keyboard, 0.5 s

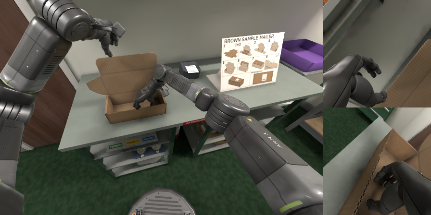R -89 500 431, 0 100 0, -97 0 -24, 41, tips 16 18 124, 21 73 125, 4 74 125, -13 75 122, -28 77 109. L -194 203 487, -10 90 41, -13 40 -91, 40, tips 15 -19 124, 24 -74 125, 6 -75 125, -10 -40 66, -21 -39 60. Base. Head 3 45. Camera 1357, 0 75 66, 100 0 0

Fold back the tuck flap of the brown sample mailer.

R> x2 thumb -1 1 0 L> a3 f41 s1 k2 l1 x15 thumb 0 -8 0 index 0 7 0 middle 0 9 0
